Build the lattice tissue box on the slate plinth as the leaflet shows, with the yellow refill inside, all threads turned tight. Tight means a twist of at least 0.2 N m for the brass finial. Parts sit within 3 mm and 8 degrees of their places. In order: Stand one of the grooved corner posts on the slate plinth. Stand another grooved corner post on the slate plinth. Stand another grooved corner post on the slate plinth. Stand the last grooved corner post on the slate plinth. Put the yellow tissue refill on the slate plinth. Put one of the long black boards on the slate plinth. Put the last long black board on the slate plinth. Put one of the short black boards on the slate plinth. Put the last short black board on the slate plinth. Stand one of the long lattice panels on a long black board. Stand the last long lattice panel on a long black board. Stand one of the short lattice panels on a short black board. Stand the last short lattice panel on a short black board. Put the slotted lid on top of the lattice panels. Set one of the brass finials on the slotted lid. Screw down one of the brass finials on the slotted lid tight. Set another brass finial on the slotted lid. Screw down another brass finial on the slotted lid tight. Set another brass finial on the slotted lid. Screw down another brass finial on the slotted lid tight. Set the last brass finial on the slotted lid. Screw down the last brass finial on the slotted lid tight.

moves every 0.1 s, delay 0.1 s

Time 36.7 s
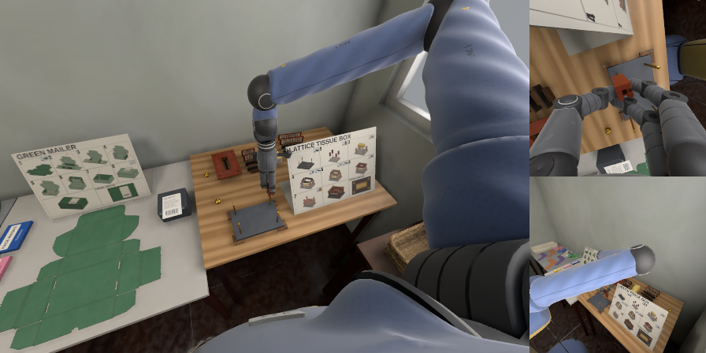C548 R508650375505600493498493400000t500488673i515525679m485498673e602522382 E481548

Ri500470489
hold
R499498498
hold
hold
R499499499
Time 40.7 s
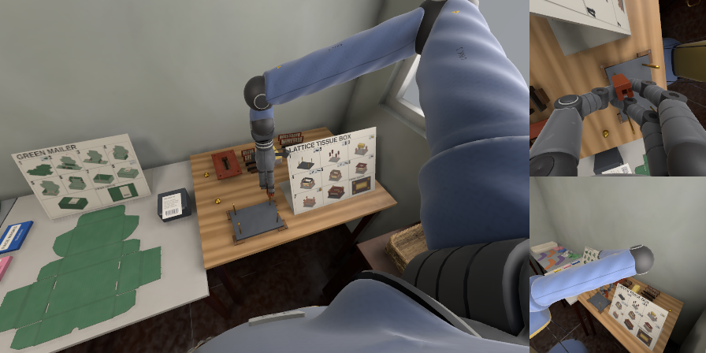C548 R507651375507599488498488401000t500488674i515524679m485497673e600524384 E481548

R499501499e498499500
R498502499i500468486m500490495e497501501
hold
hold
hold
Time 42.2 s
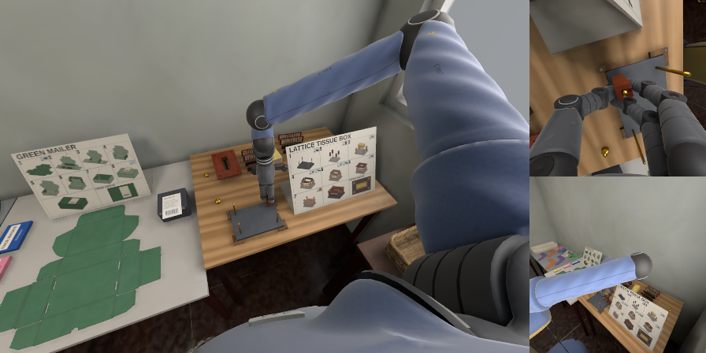C548 R507669375507599489500489401000t500488674i515524679m485497673e596533386 E481548

hold
hold
hold
R499500499t500511495i500483494m500495497
Rt500499500i500499500m500499500
R498500499t500498500i500501500m500502500
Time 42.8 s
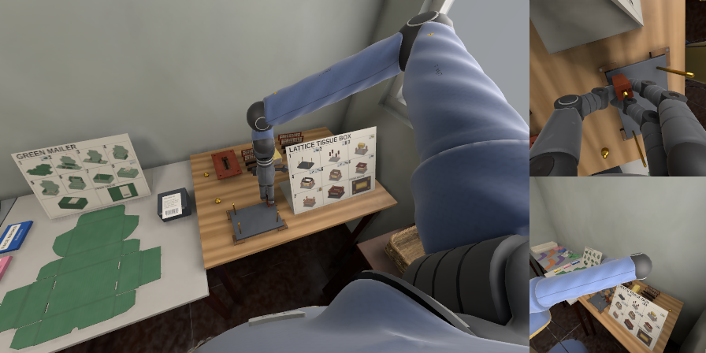C548 R507670375507599489500489401001t500488674i515525679m485497673e596534386 E481548

Rt500497500i500502500m500503500
Rt500497500i500503500m500504500
R499497498t500492501i500506499m500514502
R499491498t500488502i500509499m500524504
R499485499t500489502i500505499m500523504
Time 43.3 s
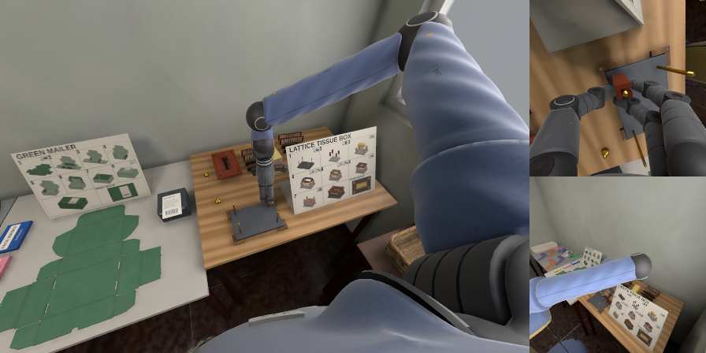C548 R507670375507599489500489401015t500480675i515530679m485506674e596534386 E481548

R499477499i500499500m500516503
R499470499i500494499m500508501
R499467501t500498500i500495500m500504501e506480495
R498466505
R496467519500502500500
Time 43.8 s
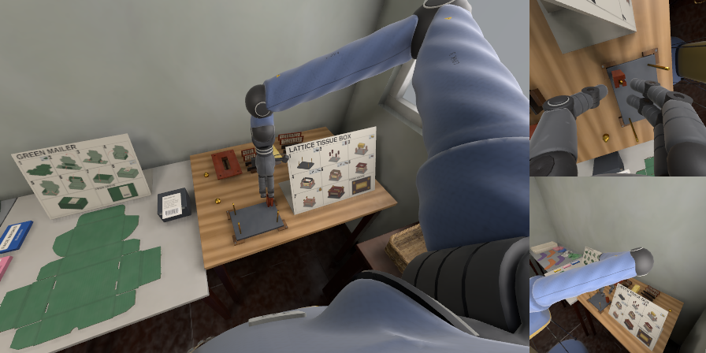C548 R506656376506599489500489401034t500471677i515529678m485527678e599527384 E481548

R495470534501503500500i500499500m500501500
R496476546502505500500e502487497
R499484551503507501500e502493498
R507496552504509501500e509502498
R516506550504511501500e513509498
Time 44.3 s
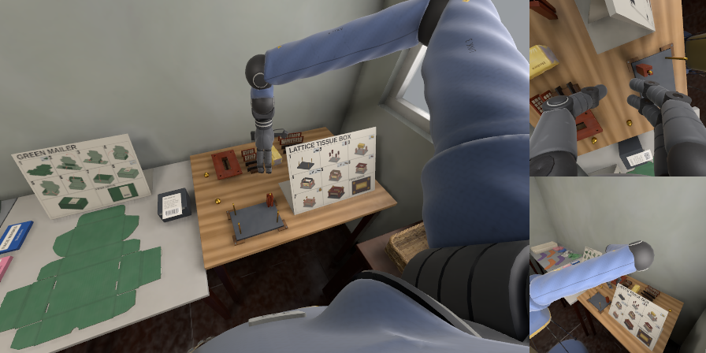C548 R505644399504600492491492401035t500471676i515528678m485528678e600519382 E481548

R526514545504511501500e518514497
R533518541505509501500e523515495
R537520536505507501500e526515493
R541519531504507501500e526515492
R541517527503505500500
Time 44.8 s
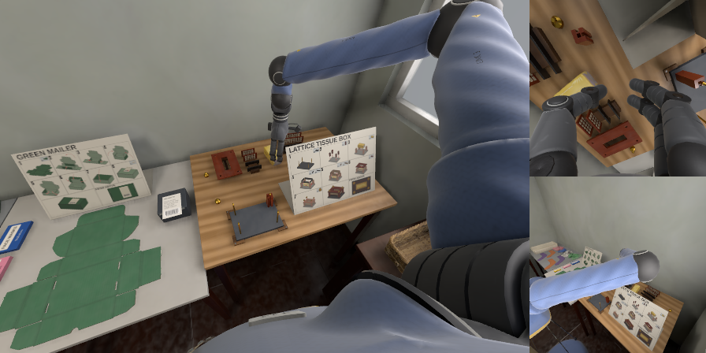C548 R522653423500600497474497404035t500471676i515528678m485528678e610525380 E481548

R540515523503503500500
R536514519502502500500
R531512516502502500500
R522507511e509504496
R515504506
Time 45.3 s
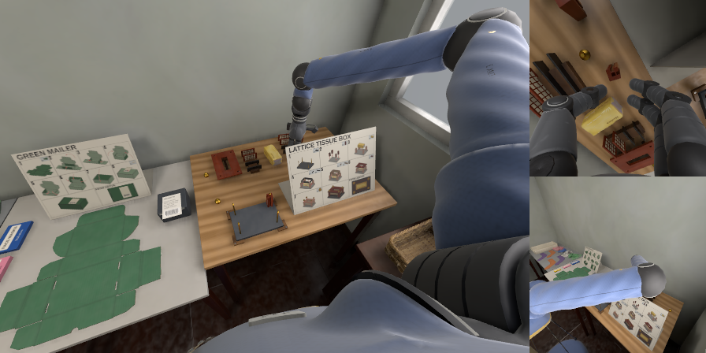C548 R541661435500600500468499405035t500471676i515528678m485528678e621531376 E481548

R506500503
R502499500
hold
hold
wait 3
R498504498
